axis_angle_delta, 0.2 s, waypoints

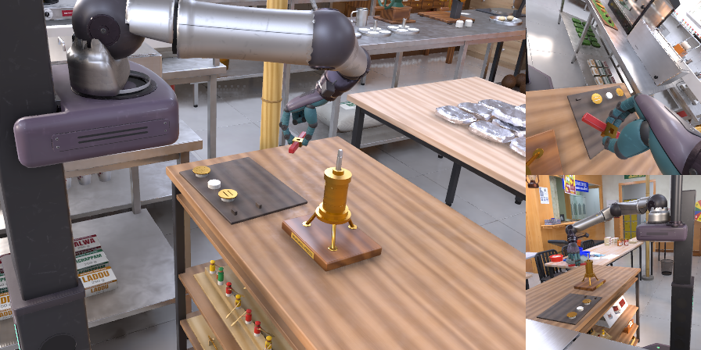R 544 146 214, 1 0 -100, -62 78 0, 20, tips 15 28 125, 24 63 125, 6 64 125, -10 43 56, -22 42 51. Base. Camera -172 -894 750, 46 77 -45, 87 -49 5

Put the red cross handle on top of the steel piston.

position: 0.3 -5.9 4.2; rotation: -0.01 0.03 1.00 21.0; gripper: 0.5; thumb: 0.1 1.0 -0.3; index: -0.1 -0.6 -0.2; middle: 0.0 -0.4 -0.1; ring: 0.0 -0.1 0.0; little: 0.0 0.0 0.0
base: 0.0 0.0 0.0
